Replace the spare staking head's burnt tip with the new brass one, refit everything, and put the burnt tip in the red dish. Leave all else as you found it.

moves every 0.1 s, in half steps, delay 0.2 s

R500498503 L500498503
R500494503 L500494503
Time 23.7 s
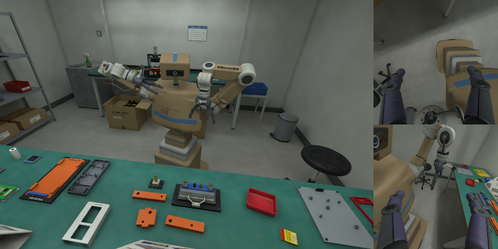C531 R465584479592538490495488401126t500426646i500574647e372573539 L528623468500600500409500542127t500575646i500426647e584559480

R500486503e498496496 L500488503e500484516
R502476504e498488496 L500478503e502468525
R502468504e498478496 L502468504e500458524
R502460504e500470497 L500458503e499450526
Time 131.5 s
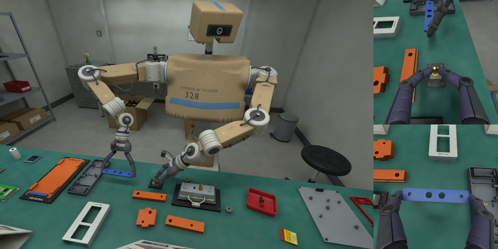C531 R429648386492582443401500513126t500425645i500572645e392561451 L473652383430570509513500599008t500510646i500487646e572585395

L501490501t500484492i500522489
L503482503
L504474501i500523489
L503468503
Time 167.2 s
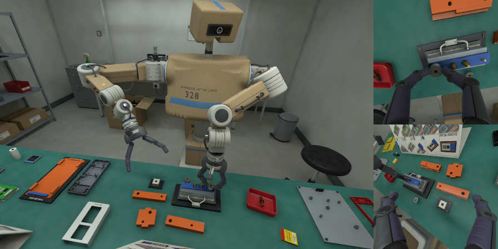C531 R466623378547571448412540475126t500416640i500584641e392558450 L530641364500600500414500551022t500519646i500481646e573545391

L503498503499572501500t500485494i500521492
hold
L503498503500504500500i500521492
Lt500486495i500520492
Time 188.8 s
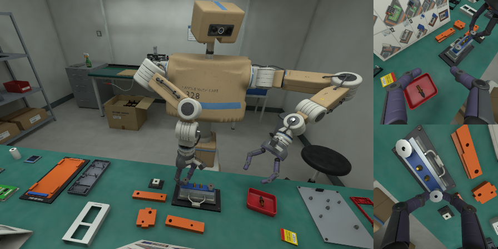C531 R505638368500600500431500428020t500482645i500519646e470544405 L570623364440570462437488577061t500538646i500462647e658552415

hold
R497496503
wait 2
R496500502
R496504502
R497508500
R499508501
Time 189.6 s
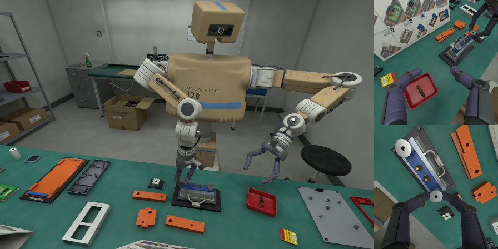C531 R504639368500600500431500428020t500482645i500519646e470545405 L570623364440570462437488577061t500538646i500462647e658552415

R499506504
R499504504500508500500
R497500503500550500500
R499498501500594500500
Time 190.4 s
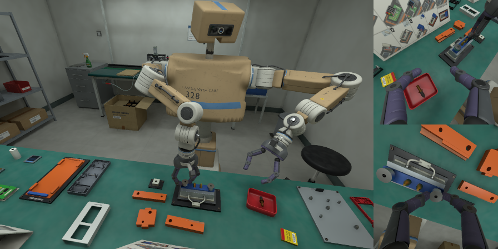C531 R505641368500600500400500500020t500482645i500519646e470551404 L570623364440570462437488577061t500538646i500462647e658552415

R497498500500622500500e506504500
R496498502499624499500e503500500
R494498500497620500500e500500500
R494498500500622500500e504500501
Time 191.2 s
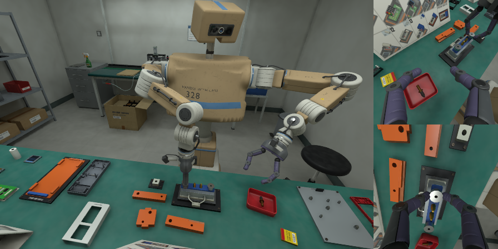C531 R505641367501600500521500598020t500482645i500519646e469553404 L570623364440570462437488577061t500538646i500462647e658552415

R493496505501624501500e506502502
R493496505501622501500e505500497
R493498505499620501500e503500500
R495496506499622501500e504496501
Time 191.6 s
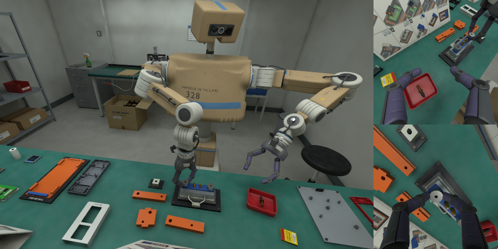C531 R504641367501600500590499544020t500482645i500519646e469553404 L570623364440570462437488577061t500538646i500462647e658552415

R495496506500622500500e504496501
R495498506500620500500e504506501
R495496506500620500500e503506500
R498496506501622499500e504500501
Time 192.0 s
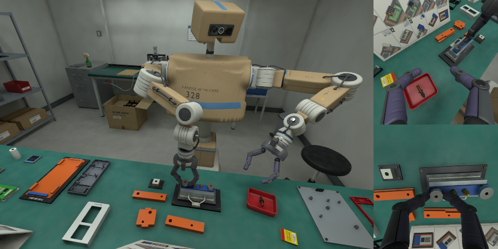C531 R504641368500600499591500458020t500482645i500519646e468552404 L570623364440570462437488577061t500538646i500462647e658552415

R498498506501622499500e510498501
R498496506501612501500 Le496498496
R498498506500570500500e504508501
R498496506500526500500
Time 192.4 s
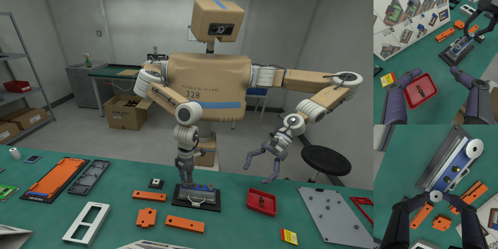C531 R504641368500600500525500403020t500482645i500519646e468553404 L570623364440570462437488577061t500538646i500462647e658551415

hold
hold
R499490504t500515494i500477491
R499486504500490500500t500505499i500492498
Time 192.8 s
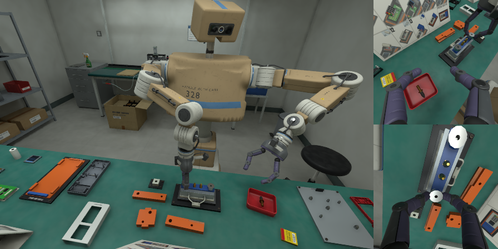C531 R504641368500600500513500401020t500482645i500519646e468553404 L570623364440570462437488577061t500538646i500462647e658551415

R499486504500450500500t500499500i500501500
R499488504500406500500t500497499i500503499
R499492504500382500500t500497499
R497496503500380500500e512472505
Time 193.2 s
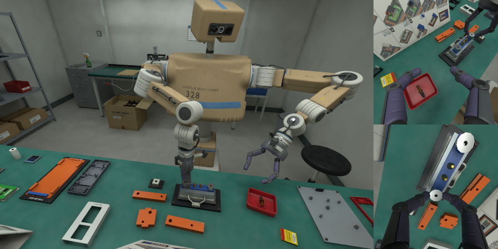C531 R504640368500600500547500412026t500479645i500522647e469550404 L570623364440570462437488577061t500538646i500462647e658551415

R496498504500378500500i500501500
R496498504500380500500t500499501
R497496503500380500500t500499501e509494502
R497498503500378500500t500499501i500501501e501508499
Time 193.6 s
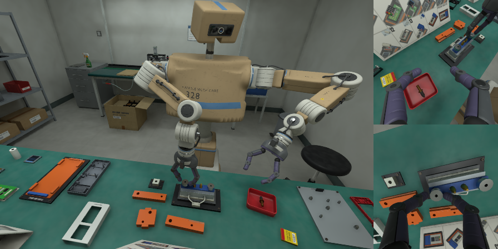C531 R504639368500600500598500481029t500477645i500523646e470545405 L570623364440570462437488577061t500538646i500462647e658552415

R497498503501378499500t500499500
R497498503500380500500t500499500e503502500
R499496504500380500500
R499498504500380500500e506506500
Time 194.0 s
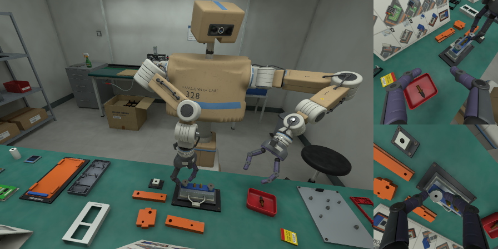C531 R504639368500600500575500566032t500476646i500524647e470544405 L570623364440570462437488577061t500538646i500462647e658552415

R499498501499376499500
R497498503499380499500e503504500
R497496503500380500500e501508499
R497498503500380500500e501508499
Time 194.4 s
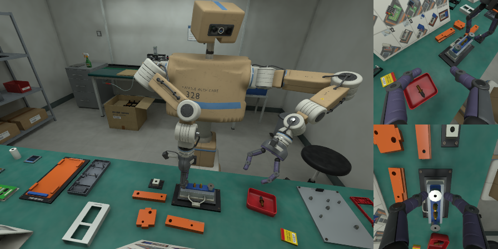C531 R504639368500600500496500600032t500476646i500524647e470544406 L570623364440570462437488577061t500538646i500462647e658552415

R499498504500380500500e506504500
R499496504500378500500e506504500
R497496503499380499500
R497498503499380499500e500502500
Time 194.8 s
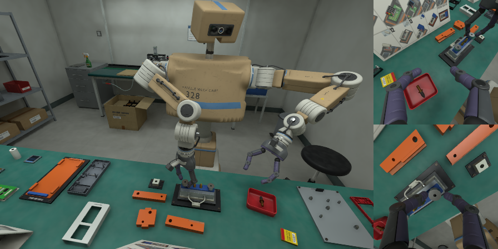C531 R504639368500600501419500559032t500476646i500524647e470545405 L570623364440570462437488577061t500538646i500462647e658551415

R497498503500378500500e501508499
R497498503500378500500e506506500
R499496501500378500500e507498501
R499498504499390499500
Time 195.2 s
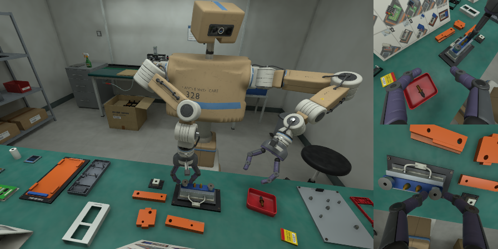C531 R504639368500600500404500473032t500476646i500524647e470544405 L570623364440570462437488577061t500538646i500462647e658552415

R499498504499430499500
R497498503500474500500
hold
hold
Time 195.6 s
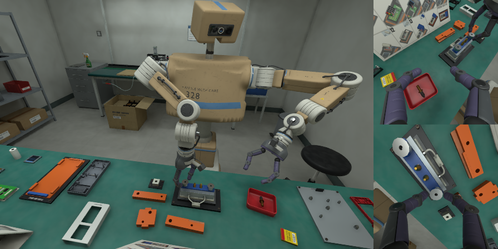C531 R504640368500600500431500428032t500476646i500524647e471543406 L570623364440570462437488577061t500538646i500462647e658552415

R500502503t500504500i500495500
R500506503
Rt500504500i500495500
R497500503497508500500t500502499i500495498
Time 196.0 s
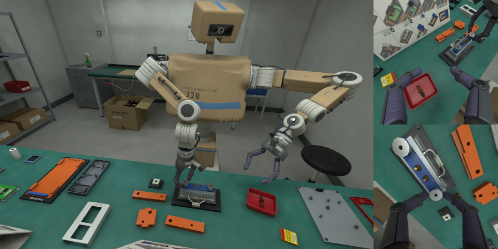C531 R504640368500600500431500428026t500479646i500521647e471543406 L570623364440570462437488577061t500538646i500462647e658552415

R497500503497550500500t500510497i500484494
R497500503500594500500t500517493i500474488
R497498503501616499500t500520491i500471486
R499498504500618500500t500521491i500471486
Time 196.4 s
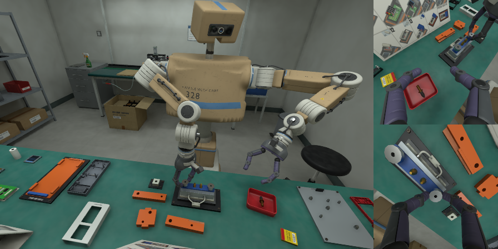C531 R504641368500600500410500457021t500480645i500518646e470546405 L570623364440570462437488577061t500538646i500462647e658552415

R497498503500620500500
R497498503500620500500
R497498503500620500500
R497498503500620500500e506510500
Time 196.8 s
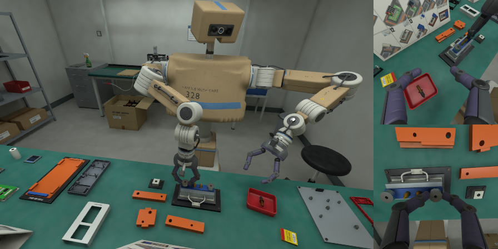C531 R504641368500600500410500544020t500481645i500518646e469551404 L570623364440570462437488577061t500538646i500462647e658552415

R497498503500622500500e507500498
R496498504500620500500e506496502
R496498504500620500500
R496498504500622500500e504502498
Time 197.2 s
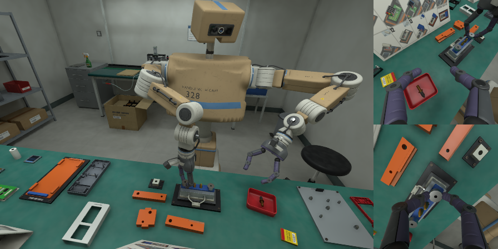C531 R504641368500600500476500597020t500481645i500518646e469552404 L570623364440570462437488577061t500538646i500462647e658551415

R496498504500620500500e507496501
R496498504500620500500e506502500
R496498504500620500500e506506500
R496498504500620500500e507504501
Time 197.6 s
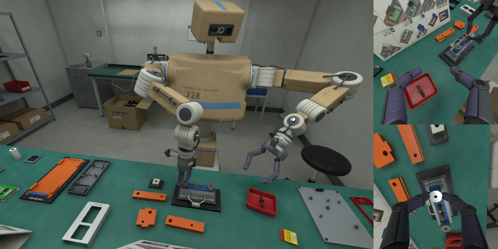C531 R504641368500600500562500579020t500481645i500518646e468552404 L570623364440570462437488577061t500538646i500462647e658551415

R496498504500622500500e509500502
R498498506500624500500e508498499
R498498506500622500500e507500498
R498498506501622499500t500519492i500471487e506504502
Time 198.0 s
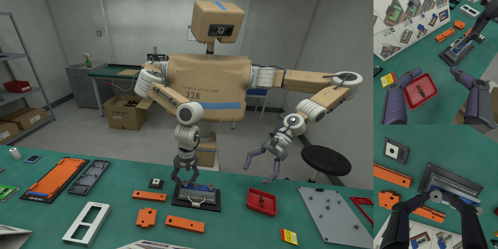C531 R504641368500600500600500501020t500481645i500519646e469552404 L570623364440570462437488577061t500538646i500462647e658551415

R497498503501620499500e507504498
R499498504500620500500e508504499
R498498506500622500500e504504498
R499498504499610499500t500518493i500472488
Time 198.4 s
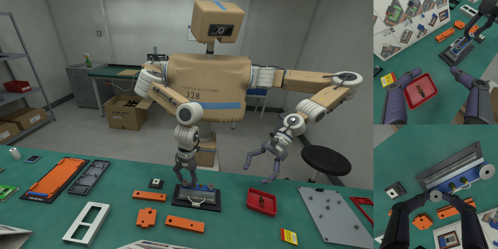C531 R504641368500600500562500422020t500481645i500519646e469552404 L570623364440570462437488577061t500538646i500462647e658552415

R499498504500570500500
R499498504500526500500t500517493i500473488
Ri500474489
Rt500516493i500475489
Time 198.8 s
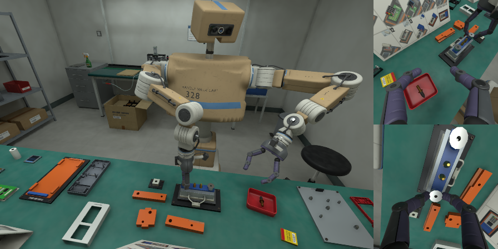C531 R504641368500600500514500401021t500481645i500519646e469554404 L570623364440570462437488577061t500538646i500462647e658551415

Rt500512496i500481493
R497494503t500504499i500493498
R499490504500492500500t500499500i500501500e507486501
R499492504500450500500t500497500i500503500e510474504
R497494503500406500500e509476502
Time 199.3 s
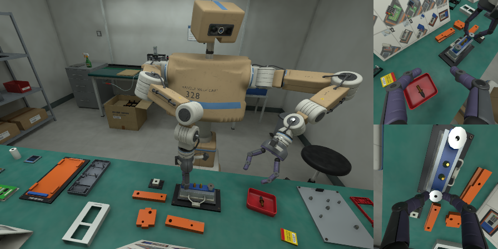C531 R504641368500600500516500401023t500480646i500520647e469553404 L570623364440570462437488577061t500538646i500462647e658552415

R496496504500384500500
R497496503500382500500
R497496503500380500500i500501500
R497496503500378500500
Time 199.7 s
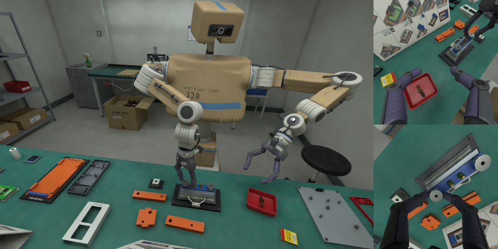C531 R504640368500600500580500441028t500477646i500522647e470548405 L570623364440570462437488577061t500538646i500462647e658552415

R497498503500380500500t500499500e509492502
R497498503500378500500e507500501
R497498503500380500500e501508499
R499498504500378500500t500499500e501508499
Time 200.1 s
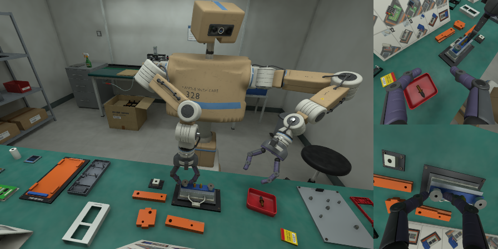C531 R504640368500600500597500526029t500477646i500523647e470545405 L570623364440570462437488577061t500538646i500462647e658552415

R499498504500380500500i500501500e506504500
R499498501500378500500e506504500
R499496501500378500500e507500501
R499496504500378500500e507502501
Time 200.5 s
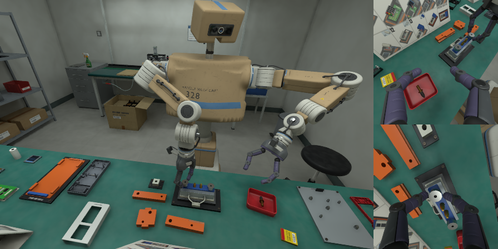C531 R504640368500600500540500592031t500476646i500524647e470545405 L570623364440570462437488577061t500538646i500462647e658551415

R499496504500380500500e503502500
R497498503499380499500e503506500
R497498503499380499500e503504500
R497498503499378501500e503500500
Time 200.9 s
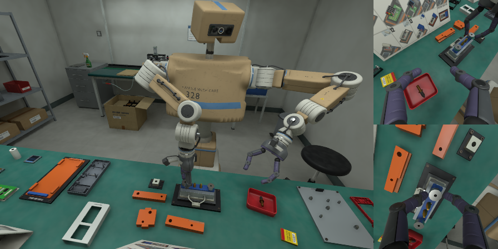C531 R504640368500600500454500589031t500476646i500524647e470545405 L570623364440570462437488577061t500538646i500462647e658552415

R497498503499378501500e507500501
R499498504500378500500e507502501
R497496503500380500500e503502500
R497496503500380500500e503502500
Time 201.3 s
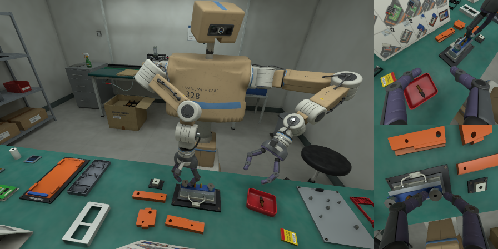C531 R504640368500600500402500518031t500476646i500524647e471545405 L570623364440570462437488577061t500538646i500462647e658552415

R497498503500378500500
R497498503500386500500
R499496501500430500500
R497496503500474500500
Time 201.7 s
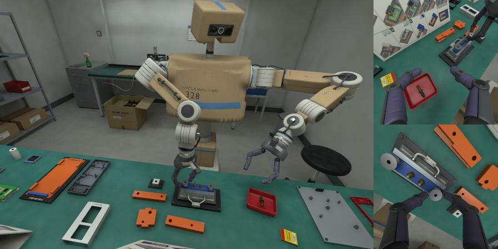C531 R504640368500600500423500436031t500476646i500524647e472543406 L570623364440570462437488577061t500538646i500462647e658552415

R497498503499496499500
hold
hold
R499500504t500504500i500495500
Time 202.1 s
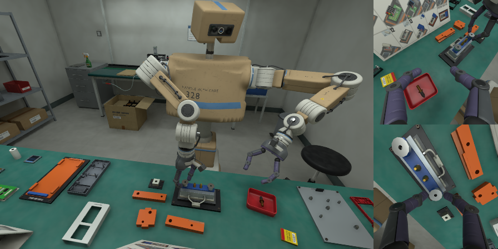C531 R504640368500600499431500427031t500476646i500524647e472542406 L570623364440570462437488577061t500538646i500462647e658552415

R499504504
R499502504503500500500t500504500i500495500
R497500503503508500500t500503499i500494498
R497498503500550500500t500511496i500482493
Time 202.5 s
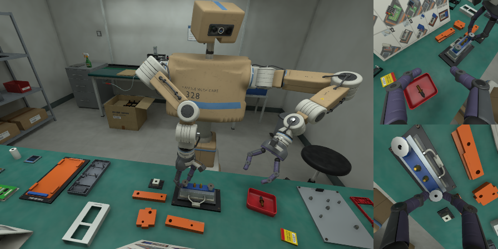C531 R504641368500600500431500428025t500479646i500521647e472542406 L570623364440570462437488577061t500538646i500462647e658552415

R497498503499596501500t500519492i500472487
R499498504500616500500t500520492i500471486
R497496503500620500500t500520491i500470486
R497498503500622500500
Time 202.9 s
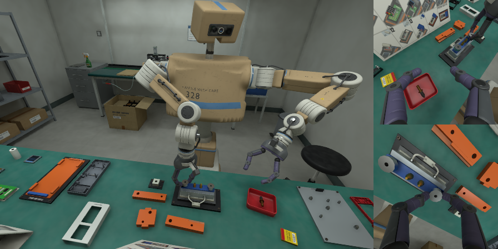C531 R504641368500600500403500477021t500481645i500518646e470546405 L570623364440570462437488577061t500538646i500462647e658552415

R497498503499622501500i500471487
R497496503499618501500t500519492i500472487
R497498503500620500500
R497498503500622500500i500473488e505510497
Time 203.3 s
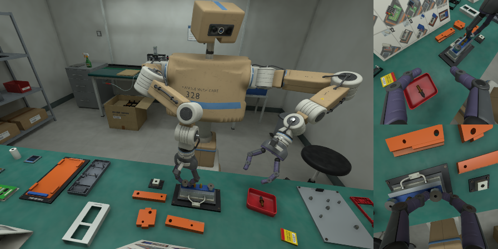C531 R504641368500600500421500562021t500481645i500518646e469551404 L570623364440570462437488577061t500538646i500462647e658552415

R496498504500622500500t500518493i500474488e506498502
R496498504500622500500e506494502
R496498504500622500500t500517493i500475489
R496498504501618501500e511504499
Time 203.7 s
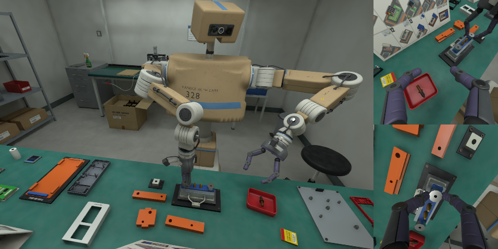C531 R505641368500600500500500600021t500481645i500518646e468552404 L570623364440570462437488577061t500538646i500462647e658552415

R496498504500622500500i500476489e507498501
R496498504500622500500e506498502
R496498504500620500500e507502501
R496498504500620500500e507504504
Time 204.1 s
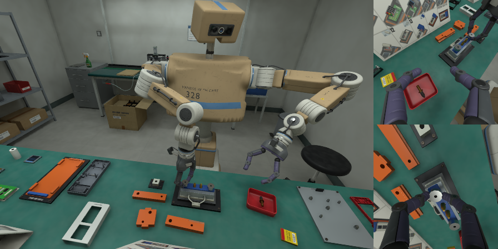C531 R505641368500600500578500563021t500481645i500518646e469552404 L570623364440570462437488577061t500538646i500462647e658552415

R498498506500622500500e507500501
R498498506500620500500e507502501
R498498506500622500500t500517493i500474488e507504501
R498498506501620499500e504506501
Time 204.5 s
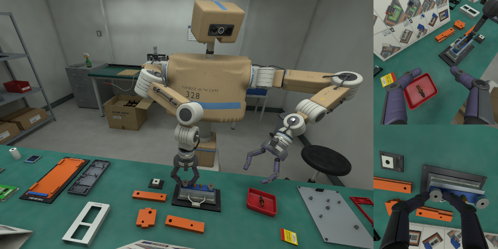C531 R504641368500600500598500478021t500481645i500519646e469552404 L570623364440570462437488577061t500538646i500462647e658551415

R498498506501620499500e504504501
R498498506500620500500e506504500
R499498504500612500500e507504501
R499498504500572500500
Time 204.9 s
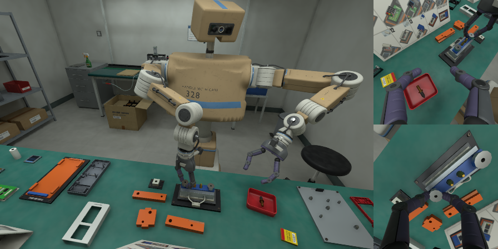C531 R504641368500600500544500410021t500481645i500519646e469553404 L570623364440570462437488577061t500538646i500462647e658551415

hold
R499498504500504500500
hold
R499496504t500513495i500480492
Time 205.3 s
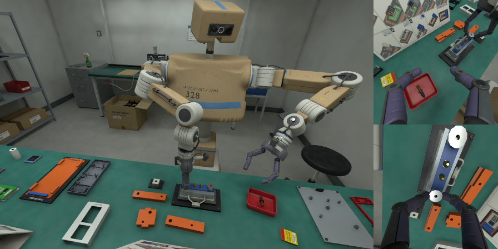C531 R504641368500600500513500401021t500481645i500519646e469553404 L570623364440570462437488577061t500538646i500462647e658551415

R499494504t500505499i500493498
R499490504500492500500t500499500i500501500
R499490504500450500500t500497500i500503500
R499494504500404500500
R497496503500384500500
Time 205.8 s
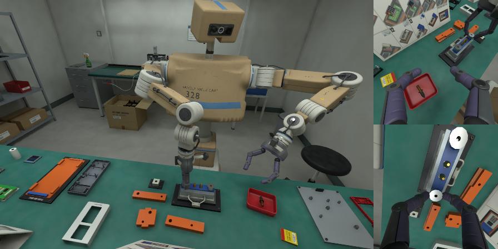C531 R504640368500600500528500404026t500479646i500521647e469552404 L570623364440570462437488577061t500538646i500462647e658551415

R497496503500378500500
R497498503501380499500i500501500e507472504
R497498503501378499500e510484504
R496496504500378500500t500499500
